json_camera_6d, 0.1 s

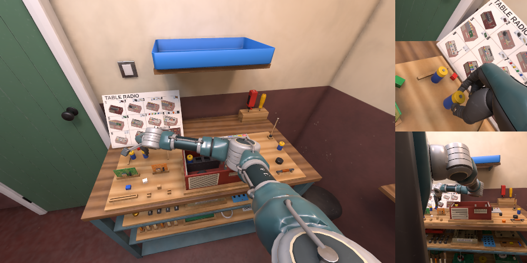R -263 96 726, -12 66 74, -62 -63 46, 11, tips 15 28 124, 15 64 125, 7 44 69, -9 40 61, -21 40 55. Base. Head -31 40. Camera 629, 0 -77 -64
{"arm": {"position": [-0.263, 0.096, 0.726], "rotation": [-0.772, 0.406, -0.489, -0.624, -0.629, 0.464], "gripper": 0.011, "thumb": [0.015, 0.028, 0.124], "index": [0.015, 0.064, 0.125], "middle": [0.007, 0.044, 0.069], "ring": [-0.009, 0.040, 0.061], "little": [-0.021, 0.040, 0.055]}, "base": [0.000, 0.000, 0.000], "head": [-0.533, 0.694]}

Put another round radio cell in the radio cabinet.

{"arm": {"position": [-0.228, 0.073, 0.696], "rotation": [-0.772, 0.399, -0.495, -0.621, -0.641, 0.452], "gripper": 0.000, "thumb": [0.016, 0.040, 0.121], "index": [0.017, 0.054, 0.122], "middle": [0.007, 0.044, 0.067], "ring": [-0.009, 0.040, 0.059], "little": [-0.021, 0.040, 0.053]}, "base": [0.000, 0.000, 0.000], "head": [-0.532, 0.694]}
